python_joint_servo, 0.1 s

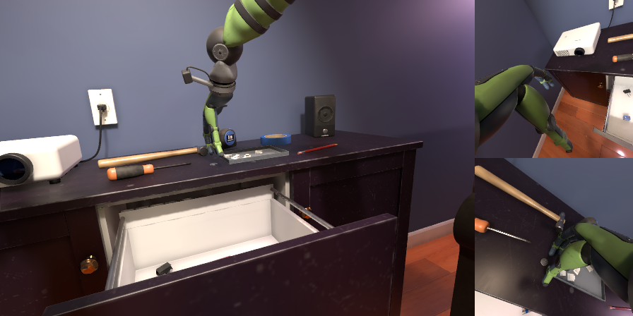R joints 25 35 4 83 -57 35 59, 693 -555 841, -8 7 -99, 70 -70 -10, 48, tips 15 9 146, 23 72 144, 6 72 143. L joints -45 38 -14 80 -37 47 51, 670 -69 1055, 0 0 -100, -100 0 0, 118, tips 15 27 141, 23 -110 144, 6 -110 144. Torso joints 370. Camera 364 0 965, 43 -87 -23, -90 -42 -7
right.servo_j([0.431, 0.607, 0.070, 1.455, -1.000, 0.616, 1.034])
right.gripper.move(0.048)
right.move_thumb(0.015, 0.009, 0.146)
right.move_index(0.023, 0.072, 0.144)
right.move_middle(0.006, 0.072, 0.143)
left.servo_j([-0.790, 0.655, -0.245, 1.390, -0.652, 0.829, 0.886])
left.gripper.move(0.118)
left.move_thumb(0.015, 0.027, 0.141)
left.move_index(0.023, -0.110, 0.144)
left.move_middle(0.006, -0.110, 0.144)
torso.move(0.370)

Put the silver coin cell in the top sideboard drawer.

right.servo_j([0.424, 0.619, 0.064, 1.452, -1.007, 0.611, 1.047])
right.move_thumb(0.014, 0.009, 0.146)
right.move_index(0.023, 0.071, 0.144)
